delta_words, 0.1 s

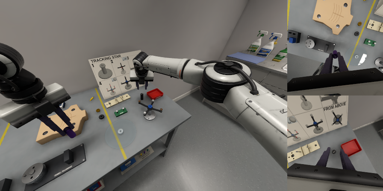R -11 396 537, -1 89 45, 100 0 2, 42. L -291 332 188, 0 100 0, 53 0 85, 20. Base. Head 0 41. Camera 513, 0 66 75, 100 0 0

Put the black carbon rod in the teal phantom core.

R left 2 down 21 away 7 tipaway 1 L right 0 tipaway 0 close 12 B500500500 E499501
